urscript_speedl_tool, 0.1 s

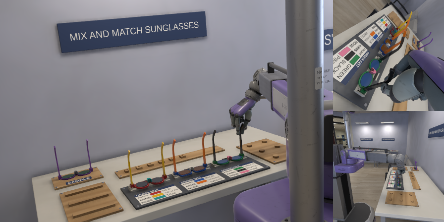R 259 418 1323, -5 99 11, -92 -1 -38, 0, tips 16 44 122, 16 62 122, 7 35 74, -8 29 65, -17 31 56. Base. Camera 534, -2 22 97, 99 10 0

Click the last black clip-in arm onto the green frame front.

speedl(in_tool([-0.026, -0.001, -0.014, 0.00, 0.00, 0.00]), a=5)
rq_move(255)
set_thumb([0.001, -0.020, -0.005])
set_index([-0.001, 0.025, 0.002])
set_middle([0.000, 0.000, 0.000])
set_ring([0.000, 0.000, 0.000])
set_little([0.000, 0.000, 0.000])
set_base([0.000, 0.000, 0.00])
